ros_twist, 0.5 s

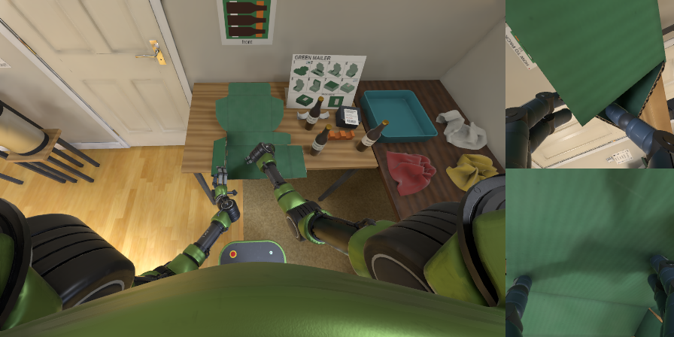R 626 -43 19, 36 24 -90, -50 87 4, 126, tips 0 -76 145, 12 75 146, -12 74 147. L 502 169 78, 99 14 -2, -9 51 -85, 37, tips 0 27 145, 12 -28 147, -12 -27 146. Base. Camera 92 26 913, 45 -3 -89, -4 -100 2

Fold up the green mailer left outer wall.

right_twist: {linear: {x: 0.000, y: 0.000, z: 0.000}, angular: {x: 0.00, y: 0.00, z: 0.00}}
right_gripper: {position: 0.117}
right_thumb: {thumb_x: 0.000, thumb_y: 0.001, thumb_z: 0.002}
right_index: {index_x: 0.000, index_y: -0.002, index_z: 0.004}
right_middle: {middle_x: 0.000, middle_y: 0.000, middle_z: 0.000}
left_twist: {linear: {x: 0.001, y: 0.018, z: 0.009}, angular: {x: -0.66, y: 0.01, z: 0.00}}
left_gripper: {position: 0.049}
left_thumb: {thumb_x: 0.000, thumb_y: 0.004, thumb_z: 0.000}
left_index: {index_x: 0.000, index_y: -0.004, index_z: 0.000}
left_middle: {middle_x: 0.000, middle_y: -0.005, middle_z: 0.000}
cmd_vel: {linear: {x: 0.000, y: 0.000}, angular: {z: 0.000}}
